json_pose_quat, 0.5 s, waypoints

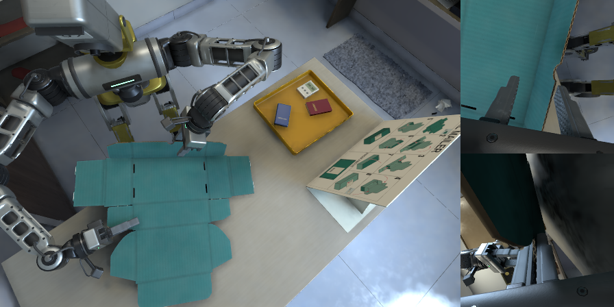R 527 -96 68, -9 98 -17, -11 -18 -98, 2. L 377 102 138, -7 -45 -89, -97 23 -4, 44. Base. Camera 715 84 854, -33 19 -92, 38 92 5
{"right": {"position": [0.527, -0.096, 0.068], "rotation": [0.638, -0.766, 0.014, 0.072], "gripper": 0.002}, "left": {"position": [0.377, 0.102, 0.138], "rotation": [0.173, 0.600, -0.764, 0.160], "gripper": 0.044}, "base": [0.000, 0.000, 0.000]}

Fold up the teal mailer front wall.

{"right": {"position": [0.532, -0.089, 0.081], "rotation": [0.610, -0.784, -0.118, -0.008], "gripper": 0.000}, "left": {"position": [0.430, 0.169, 0.131], "rotation": [0.168, 0.728, -0.636, 0.194], "gripper": 0.000}}
